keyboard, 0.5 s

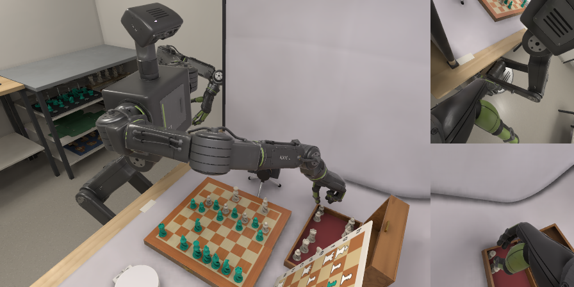R 341 632 636, 1 100 0, 99 -1 17, 23, tips 15 28 125, 24 66 125, 7 65 125, -10 40 66, -21 39 60. L -134 598 1207, -87 48 10, -24 -60 76, 96, tips 15 12 123, 21 -106 124, 4 -106 125, -13 -107 122, -28 -104 102. Base. Camera 1453, -1 55 84, 100 1 0

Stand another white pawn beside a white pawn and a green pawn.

R> f27
